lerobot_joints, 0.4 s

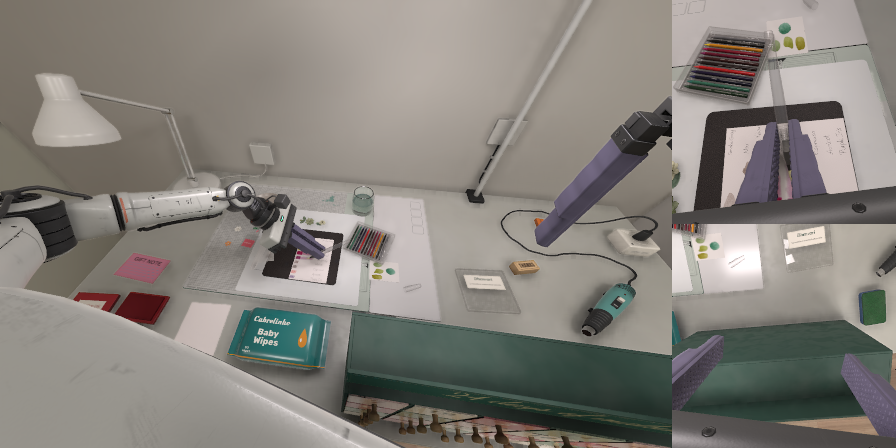R joints 123 47 -95 108 -63 101 -117, 390 -201 399, 0 0 -100, 0 -100 0, 128. L joints 51 58 -77 86 -67 44 -69, 491 211 50, 19 -64 -75, -96 -28 -1, 11. Torso joints 395. Base. Head 21 49. Camera 143 28 612, 62 24 -75, 36 -93 0
{"right_j1.pos": 122.6, "right_j2.pos": 46.8, "right_j3.pos": -94.6, "right_j4.pos": 108.0, "right_j5.pos": -62.6, "right_j6.pos": 101.2, "right_j7.pos": -116.8, "right_grip.pos": 100, "left_j1.pos": 50.8, "left_j2.pos": 58.3, "left_j3.pos": -76.8, "left_j4.pos": 86.2, "left_j5.pos": -67.4, "left_j6.pos": 44.1, "left_j7.pos": -69.4, "left_grip.pos": 9, "t1.pos": 395.3, "forward.pos": 0.0, "left.pos": 0.0, "turn_left.pos": 0.0, "pan.pos": 20.9, "tilt.pos": 48.7}

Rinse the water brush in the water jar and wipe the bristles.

{"right_j1.pos": 122.6, "right_j2.pos": 46.8, "right_j3.pos": -94.7, "right_j4.pos": 108.1, "right_j5.pos": -62.6, "right_j6.pos": 101.1, "right_j7.pos": -116.8, "right_grip.pos": 100, "left_j1.pos": 53.3, "left_j2.pos": 56.1, "left_j3.pos": -79.8, "left_j4.pos": 86.8, "left_j5.pos": -69.1, "left_j6.pos": 42.2, "left_j7.pos": -65.9, "left_grip.pos": 7, "t1.pos": 396.1, "forward.pos": -0.2, "left.pos": 0.0, "turn_left.pos": 0.0, "pan.pos": 20.9, "tilt.pos": 48.7}
